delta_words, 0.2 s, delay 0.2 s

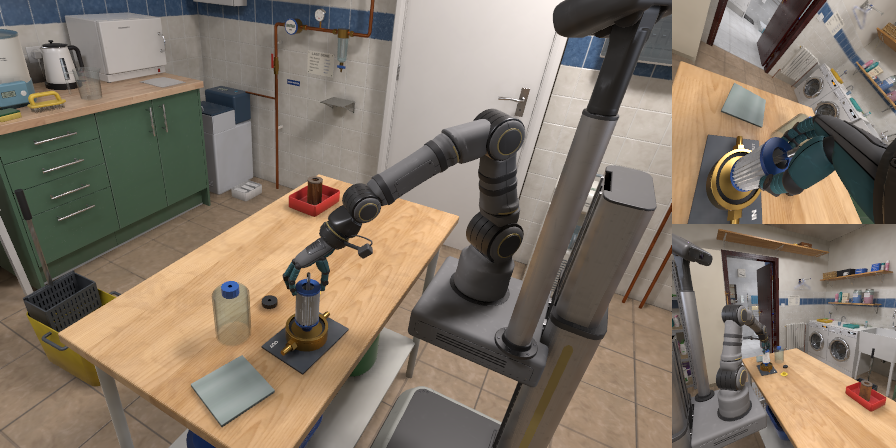R -25 587 730, 0 100 -1, -97 0 -25, 46, tips 13 10 105, 18 69 105, 3 68 105. Base. Camera 1558, 3 50 86, 100 -6 0

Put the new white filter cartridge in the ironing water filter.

R down 21 close 15t501517498i499490499m501493499 B500500500
